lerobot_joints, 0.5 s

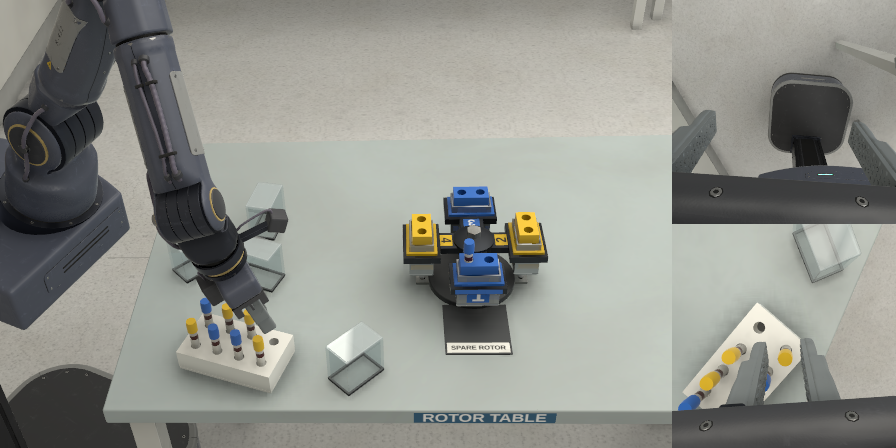R joints 88 14 -27 115 53 40 -116, -4 -573 130, 24 -20 -95, -63 -78 0, 26. L joints -20 15 -4 90 -18 82 19, 433 186 362, 0 0 -100, 0 -100 0, 110. Torso joints 563. Base. Camera -719 -1106 1015, 67 38 -64, 45 -89 -5
{"right_j1.pos": 88.2, "right_j2.pos": 14.0, "right_j3.pos": -27.0, "right_j4.pos": 115.2, "right_j5.pos": 53.5, "right_j6.pos": 40.4, "right_j7.pos": -115.5, "right_grip.pos": 24, "left_j1.pos": -19.6, "left_j2.pos": 14.8, "left_j3.pos": -4.4, "left_j4.pos": 89.6, "left_j5.pos": -18.4, "left_j6.pos": 81.7, "left_j7.pos": 18.9, "left_grip.pos": 100, "t1.pos": 563.3, "forward.pos": 0.0, "left.pos": 0.0, "turn_left.pos": 0.0}

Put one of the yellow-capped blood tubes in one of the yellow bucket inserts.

{"right_j1.pos": 90.5, "right_j2.pos": 14.8, "right_j3.pos": -26.9, "right_j4.pos": 116.5, "right_j5.pos": 56.6, "right_j6.pos": 40.6, "right_j7.pos": -120.1, "right_grip.pos": 24, "left_j1.pos": -19.6, "left_j2.pos": 14.7, "left_j3.pos": -4.4, "left_j4.pos": 89.6, "left_j5.pos": -18.4, "left_j6.pos": 81.7, "left_j7.pos": 18.9, "left_grip.pos": 100, "t1.pos": 563.3, "forward.pos": 0.1, "left.pos": -0.1, "turn_left.pos": 0.0}
